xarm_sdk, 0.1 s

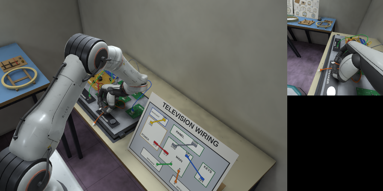R 489 380 47, -45 7 -89, 16 99 0, 0, tips 25 52 154, 26 79 157, 9 64 89, -15 61 79, -31 59 72. Base. Camera 88 -459 967, 46 58 -67, 78 -62 0
arm.set_servo_cartesian([488.9, 380.3, 47.4, 179.9, -27.3, 171.0])
arm.set_gripper_position(0)
arm.move_thumb(25.3, 52.3, 154.0)
arm.move_index(26.4, 79.3, 156.5)
arm.move_middle(9.1, 63.8, 88.7)
arm.move_ring(-14.7, 60.9, 79.4)
arm.move_little(-31.0, 59.4, 72.3)
base.move(0.0, 0.0, 0.0)

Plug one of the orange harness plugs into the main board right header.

arm.set_servo_cartesian([489.0, 380.4, 47.4, 179.9, -27.3, 171.0])
arm.move_thumb(25.3, 56.4, 152.0)
arm.move_index(27.1, 75.0, 154.4)
arm.move_ring(-14.3, 60.7, 79.1)
arm.move_little(-30.3, 59.3, 72.5)
base.move(0.1, 0.1, 0.0)
